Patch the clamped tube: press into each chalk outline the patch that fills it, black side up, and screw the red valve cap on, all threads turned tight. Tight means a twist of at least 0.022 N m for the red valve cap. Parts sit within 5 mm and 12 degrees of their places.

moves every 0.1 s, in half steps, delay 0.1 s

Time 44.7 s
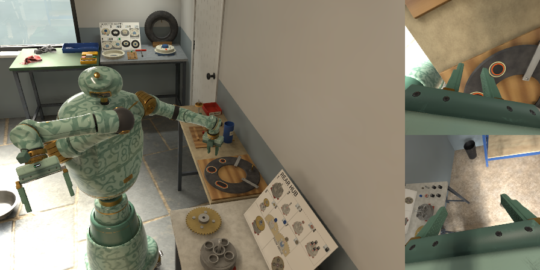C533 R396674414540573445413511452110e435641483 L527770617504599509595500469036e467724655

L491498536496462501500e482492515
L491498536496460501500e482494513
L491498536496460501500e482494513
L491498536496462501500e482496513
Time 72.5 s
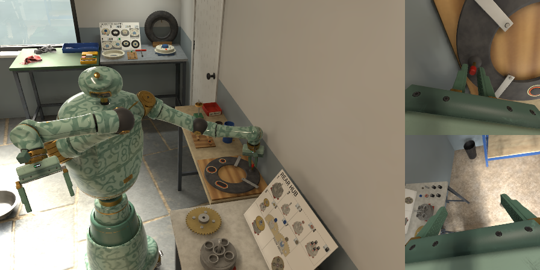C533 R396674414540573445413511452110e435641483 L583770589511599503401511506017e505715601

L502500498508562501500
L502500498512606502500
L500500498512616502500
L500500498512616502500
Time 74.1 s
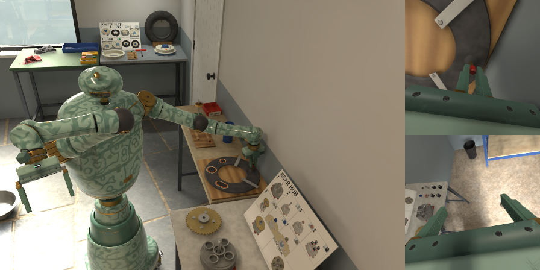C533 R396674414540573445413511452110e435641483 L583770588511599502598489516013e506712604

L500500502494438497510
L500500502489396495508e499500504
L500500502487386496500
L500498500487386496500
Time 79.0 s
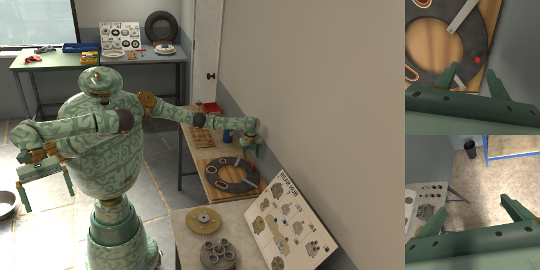C533 R396674414540573445413511452110e435641483 L574751586512599503595487527060e504714615

L452464486496468501500
L458468488496470501500
L475480493496482503500
L490494497
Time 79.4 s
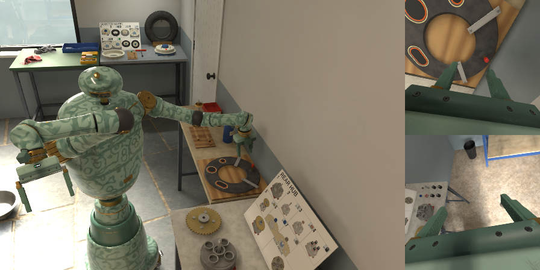C533 R396674414540573445413511452110e435641483 L566745584513599503588487545060e502714621

hold
hold
hold
L498498500
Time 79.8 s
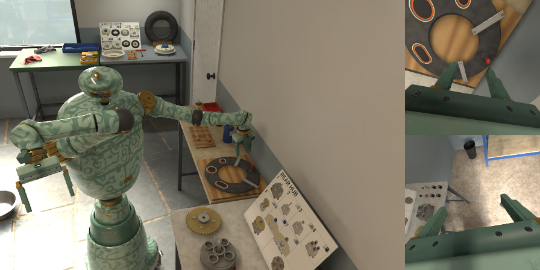C533 R396674414540573445413511452110e435641483 L566745584511599503588489546060e502713621

hold
hold
hold
hold
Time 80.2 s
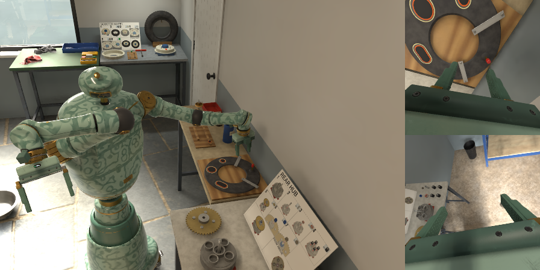C533 R396674414540573445413511452110e435641483 L566745584511599503588489546060e502713621

hold
hold
hold
hold
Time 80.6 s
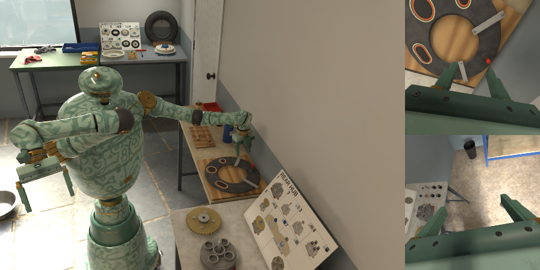C533 R396674414540573445413511452110e435641483 L566745584511599503588489546060e502713621

done
